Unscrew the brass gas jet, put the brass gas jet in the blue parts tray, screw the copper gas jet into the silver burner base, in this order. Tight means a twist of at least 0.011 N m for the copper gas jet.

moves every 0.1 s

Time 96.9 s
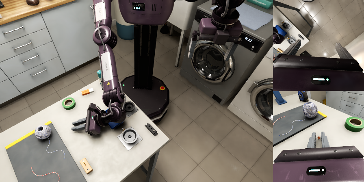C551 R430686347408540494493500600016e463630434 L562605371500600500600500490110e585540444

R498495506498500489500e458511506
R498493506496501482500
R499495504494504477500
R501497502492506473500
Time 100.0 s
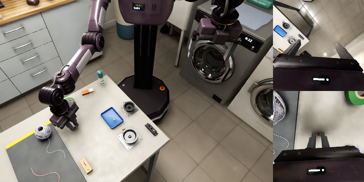C551 R431688347514599493543500590016e448638439 L562605371500600500600500490110e585539444

R500501502
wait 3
R500499502500500500494
hold
R501499502500500500494
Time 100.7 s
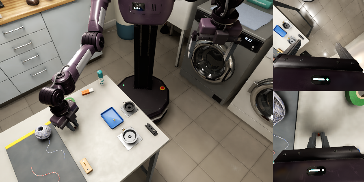C551 R431689347514599493543500590015e448638439 L562605371500600500600500490110e585539444

hold
R501499502500500500497
hold
R500499501500500500497
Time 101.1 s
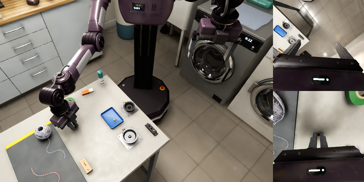C551 R432689348514599493543500590006e448638439 L562605371500600500600500490110e585539444

hold
R500499502499500500497
hold
hold
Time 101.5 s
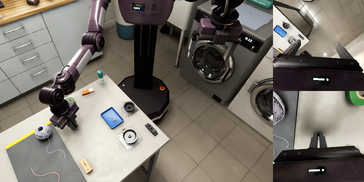C551 R432689347514599493543500590006e448639439 L562605371500600500600500490110e585539444

hold
hold
hold
R501499502
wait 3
R502495501
R505489500
R514480499
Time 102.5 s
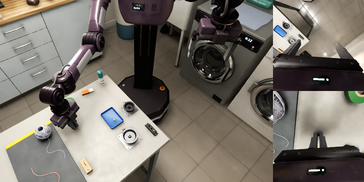C551 R433687347514599493543500590006e449639439 L561605371500600500600500490110e585539444

R525474497500498500500
R534471495501497500500
R540471493501497500500
R544474492500496500500
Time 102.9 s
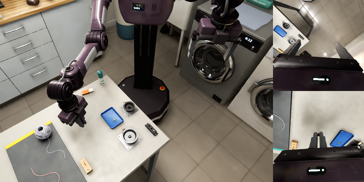C551 R446675345514599494540500592006e454635437 L562605371500600500600500490110e585539444

R547478492500496500500
R548479493500496500500
R547479493500496499500
R546480492500496499500
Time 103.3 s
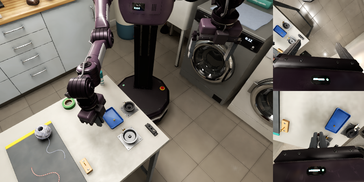C551 R467666341515599495534500594006e462628433 L562605371500600500600500490110e585539444

R547479492499495500500
R547479492499495500500
R545480493500496499500
R535484495500497499500
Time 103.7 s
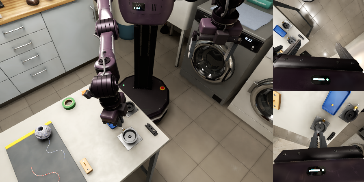C551 R488658336515599496528499596006e470612429 L562605371500600500600500490110e585539444

R523488500499498500500
R510493504
hold
hold
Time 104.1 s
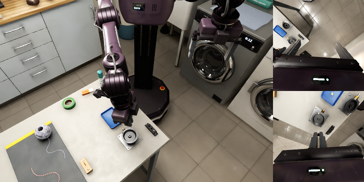C551 R495655335515599496526500597006e472602427 L562605371500600500600500490110e585539444

hold
hold
hold
R499501506 L499501502
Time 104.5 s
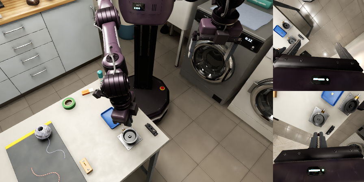C551 R495655335515599496526500597006e472602427 L562605371500600500600500490110e585539444

R499507506e496502499 L499507502e496510496
R498514505e496510499 L499515502e495518497
R498521505e497519499 L499522502e497523496
R499524505e499521500 L499524501e499524496
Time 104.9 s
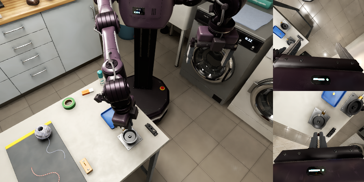C551 R495663335515599496526500596006e471607427 L562613371500600500600500490110e586545444

R499523506e499520500 L499523502e499524496
R499521506e499520500 L499521502e497523496
R498518506e499519500 L499518502e496522497
R498518506e499519500 L499519502e496521497
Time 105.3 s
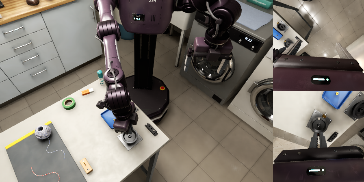C551 R495672335515599496526500597006e471616427 L562622371500600500600500490110e586555444

R498518505e499518500 L499519502e496521497
R498517505e500518500 L500517502e495521497
R499512505e500517500 L500512502e491520498
L499505502
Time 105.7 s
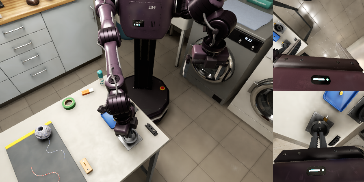C551 R495679335515599496526500597006e471624427 L562629371500600500600500490110e586563444

hold
R498498506
hold
hold
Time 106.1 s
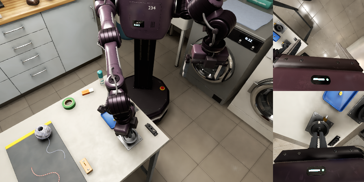C551 R495679335515599496526500597006e471625427 L562629371500600500600500490110e585563444

R498502505
R498504506
R498506507500499500500
R498507508
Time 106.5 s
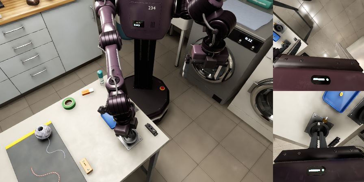C551 R494681335515599496525500597006e471629428 L562629371500600500600500490110e585563444

R498505506
R499504505
R499502506
hold
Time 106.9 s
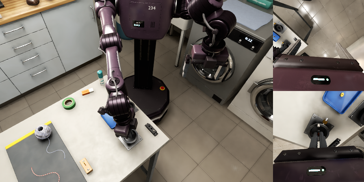C551 R494682336515599496525500597006e472633428 L562629371500600500600500490110e585563444

R498501505
hold
hold
hold
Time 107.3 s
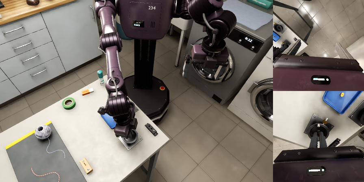C551 R494682336515599496525500597006e471632428 L562629371500600500600500490110e585563444

R499501505500506500500
R499501505500513500500
R499501505500518500500
R499501505501521500500
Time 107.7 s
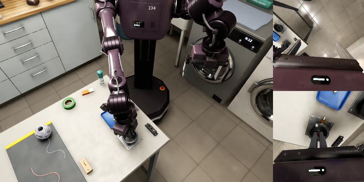C551 R494682335514599492545501589006e473638430 L562629371500600500600500490110e585563444

R499501505501524500500
R499501505501527500500
R499501505501529500500
R499501505501529499500
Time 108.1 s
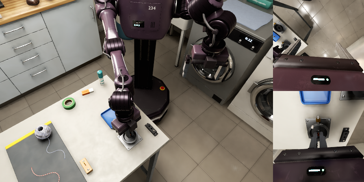C551 R494682335510599487577501564006e475642431 L562629371500600500600500490110e585563444

R499501505501528499500
R499501505501528500500
R499501505501528500500
R498501505501529499500
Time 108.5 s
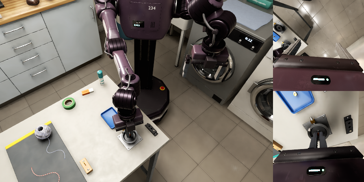C551 R494682335504599484596500527006e476642432 L562629371500600500600500490110e585563444

R498501505501529499500e503492498
R499501505501528500500e502493498
R499501505501528500500e501493498
R499501505501529499500e501491498
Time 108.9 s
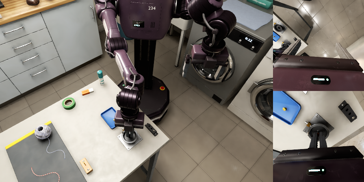C551 R494682335497599483599500485006e477641431 L562629371500600500600500490110e585563444

R499501505501529499500e501489497
R499501505501528500500e501487496
R499501505501528500500e501486497
R499501505501529499500e501484497
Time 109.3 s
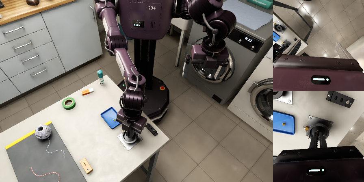C551 R494682335491599486584500445006e478637431 L562629371500600500600500490110e585563444

R499501505500529499500e501484497
R499501505500528499500e500484498
R499501505499524499500e499489498
R499501505498520499500
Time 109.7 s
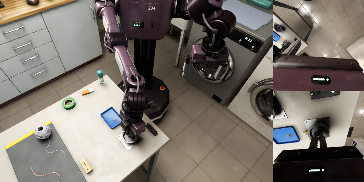C551 R494682335487599489557498418006e478632430 L562629371500600500600500490110e585564444

R499501505498512499500
hold
hold
R499499504500500500500
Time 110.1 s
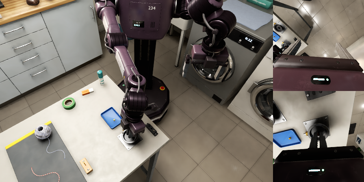C551 R494682335487598488551497414006e478633430 L562629371500600500600500490110e585564444

hold
hold
hold
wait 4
R499499504500500500510
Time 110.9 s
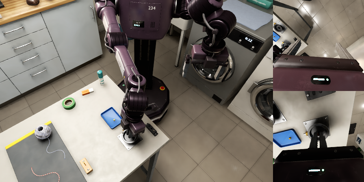C551 R494682335487598489551497414006e478632430 L562629371500600500600500490110e585563444

R499499504500500500508
hold
hold
hold
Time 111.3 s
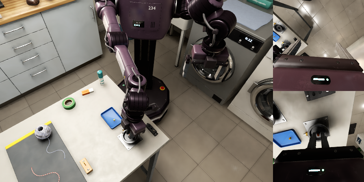C551 R494682335487598489551497414014e478631430 L562629371500600500600500490110e585563444

R498500504501495500500
R498500505502486500500e494507499
R498499505504473501500e491509500
R497500504505460503500e491502498
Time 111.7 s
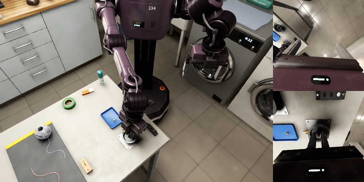C551 R494683336488599490574502433014e476635430 L562629371500600500600500490110e585564444

R498499504506452503500
R499499504506450503500
R499498504505449503500
R499498504505449503500e498487497
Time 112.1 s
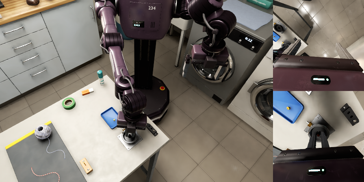C551 R494683336491599490599510504014e473632428 L562629371500600500600500490110e585564444

R498499504505450503500e499489498
R499499505505450503500e501495499
R498499504504450503500e498498500
R499499504504449503500e499495500
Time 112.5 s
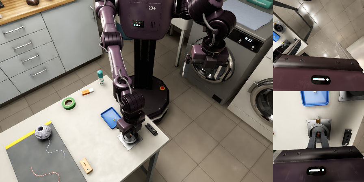C551 R494683336493599491568511572014e473631428 L562629371500600500600500490110e585564444

R498498504504448503500e500495500
R499498504503449502500e499498500
R499499505502450502500e498498499
R499499504502450502500e498496500
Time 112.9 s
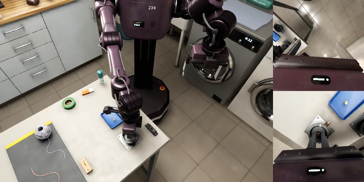C551 R494682336497600492498508600014e472630428 L562629371500600500600500490110e585563444

R499499504502449503500e500497500
R499499505502449503500e500498500
R499498504501450502500e500497499
R499499504501450502500e500497500
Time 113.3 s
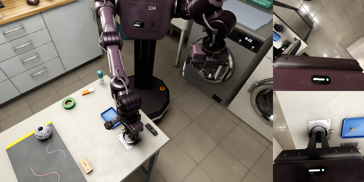C551 R494682336499600493429504570014e472630428 L562629371500600500600500490110e585564444

R499499504500449502500e499497499
R499499504500448502500e499495499
R498499504500457501500e498493499
R499499505500470501500e498492499
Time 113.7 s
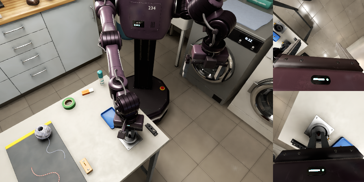C551 R494682336501600493400502509014e472629428 L562629371500600500600500490110e585563444

R498499505500483501500e501493498
hold
hold
hold
hold
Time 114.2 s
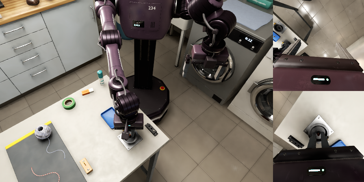C551 R494682336501600494400501500014e472628428 L562629371500600500600500490110e585564444

R499499504500500499494
hold
hold
hold
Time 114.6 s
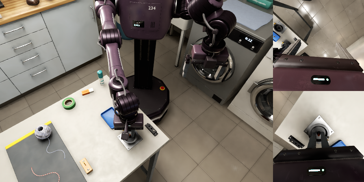C551 R494682335502600494400502500014e472626428 L562629371500600500600500490110e585564444

hold
R499499505499500500497
hold
R499499505500500500500
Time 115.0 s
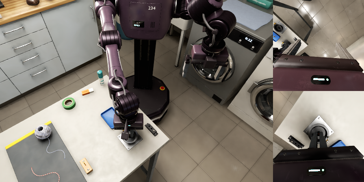C551 R494682335502600493400502500006e471629428 L562629371500600500600500490110e585564444

R499499505500505500500
R499499505500524498500
R499499505501543497500e501501501
R499499505501552496500e500495500
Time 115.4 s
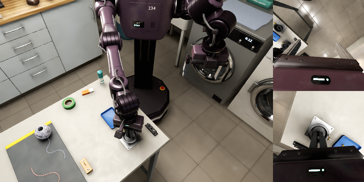C551 R494682335501600493406503534006e472630428 L562629371500600500600500490110e585564444

R499499505501553496500
R499499505501553496500
R499499505500553497500
R499499505500553497500
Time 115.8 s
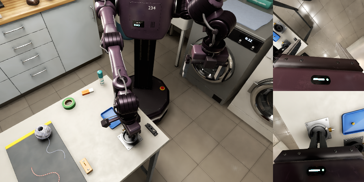C551 R494682336501600493460507591006e474632429 L562629371500600500600500490110e585563444

R499499505501552496500e503493500
R499499505501552496500e501491499
R499499505501553496500e500494499
R499499505501553496500e500495500
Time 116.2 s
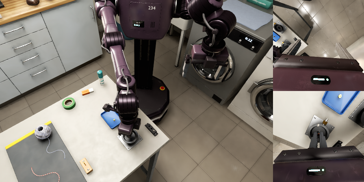C551 R494682336501600493538506592006e475631429 L562629371500600500600500490110e585563444

R499499505501553496500e498497499
R499499505501553496500e499496499
R499499505501553496500e499496499
R499498505501553497500e499496500
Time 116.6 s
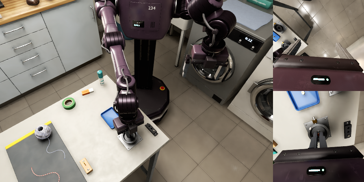C551 R494682336502600494593501537006e475631429 L562629371500600500600500490110e585564444

R499498505501552497500e499497500
R499498505500553496500e501497499
R499498505500553496500e500497499
R499498505501553496500e497496499
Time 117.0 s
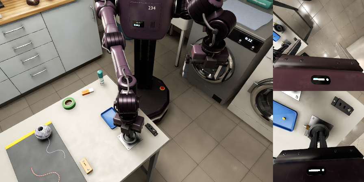C551 R494682336501600493591496459006e475631429 L562629371500600500600500490110e585563444

R499498505501553496500e498495499
R499498505500553496500e501495498
R499498505500553496500e501497499
R499498505501552496500e497496499
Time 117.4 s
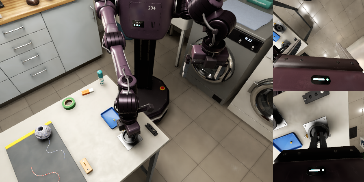C551 R494682336501600493533493406006e475631429 L562629371500600500600500490110e585563444

R499498505501552496500e497497499
R499498505501553496500e498496500
R499498505500548497500e500496499
R499498505500529498500e500495499
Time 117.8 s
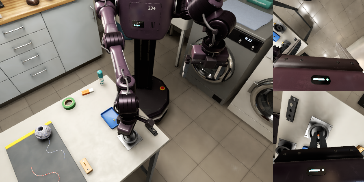C551 R494682336501600494458495410006e475631429 L562629371500600500600500490110e585563444

hold
hold
R499498505500499500508
hold
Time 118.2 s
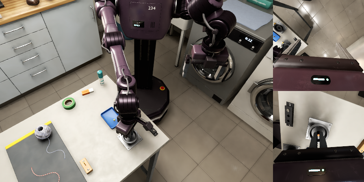C551 R494682336501600494450495414006e475631429 L562629371500600500600500490110e585563444

hold
hold
hold
hold
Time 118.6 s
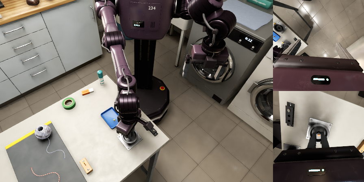C551 R494682336501600494450495413014e475630429 L562629371500600500600500490110e585563444

hold
R497500504500486500500
R497499504499465502500
R498499504499451503500
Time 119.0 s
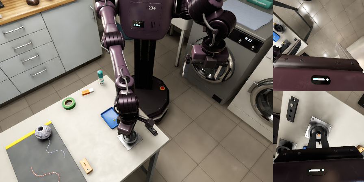C551 R494682336501600493473494404014e474632429 L562629371500600500600500490110e585564444

R499500505499447503500
R499498505499447503500
R498500505499448503500e497492497
R498498504499448503500e499494499
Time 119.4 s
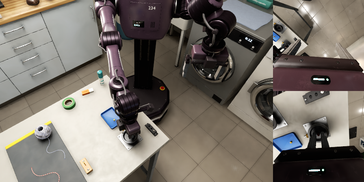C551 R494682336501600493551493414014e472630428 L562629371500600500600500490110e585564444

R499500505499448503500e500498499
R499499505499447503500e500497499
R499499505499447504500e500496499
R498498504499448504500e501496500
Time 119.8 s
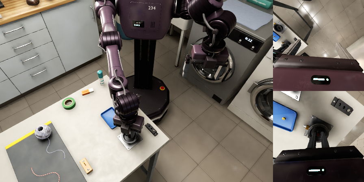C551 R494682336502600493597497478014e472630428 L562629371500600500600500490110e585564444

R498499505499447504500e500497499
R499500505499447503500e500498499
R498499505499447503500e500497499
R499499505499447504500e501497499
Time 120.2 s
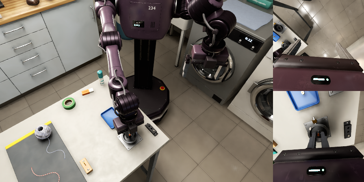C551 R494682336502600493584502555014e471630428 L562629371500600500600500490110e585563444

R499499504499447504500e501495500
R499499504499447503500e501497499
R499498504499447503500e501497500
R498499505499447504500e500498500
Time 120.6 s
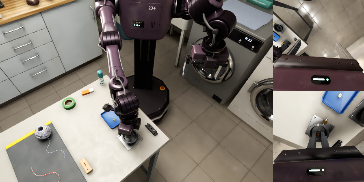C551 R494682336502600494518506598014e472630428 L562629371500600500600500490110e585563444

R499499505499448504500e500499501
R498499504499448503500e500497500
R499500504499447503500e500496500
R498499504499447503500e499497501
